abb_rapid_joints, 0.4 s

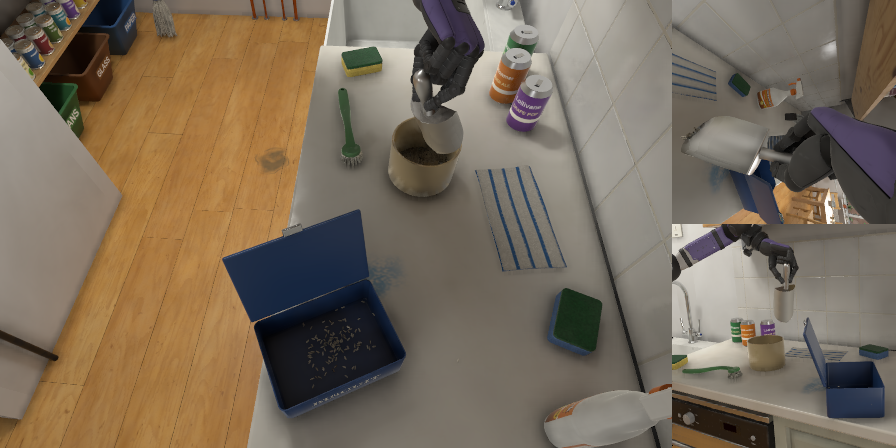R joints -49 53 70 70 -64 -86, 576 415 322, 39 -31 -87, 67 74 4, 10, tips 16 33 122, 24 58 122, 7 58 123, -8 29 64, -17 31 57. Torso joints 522. Base. Camera 1027 347 710, -53 -8 -85, -10 99 -3
MoveAbsJ [-49.1,53.3,70.0,69.8,-64.3,-85.8], vmax, fine, tool0;
g_MoveTo 9.7;
Set_thumb [15.8,33.4,122.2];
Set_index [23.5,58.2,122.0];
Set_middle [7.3,58.0,122.9];
Set_ring [-8.1,29.0,63.9];
Set_little [-17.5,30.8,56.7];
Set_torso [521.8];
Set_base [0.0,0.0,0.0];

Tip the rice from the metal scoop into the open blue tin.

MoveAbsJ [-49.0,53.4,69.9,69.6,-64.3,-85.7], vmax, fine, tool0;
g_MoveTo 0.0;
Set_thumb [19.7,54.6,113.9];
Set_index [21.5,48.6,119.0];
Set_middle [5.8,49.3,118.6];
Set_ring [-7.7,29.1,63.2];
Set_little [-16.5,30.4,58.1];
Set_base [-74.2,-0.8,0.0];
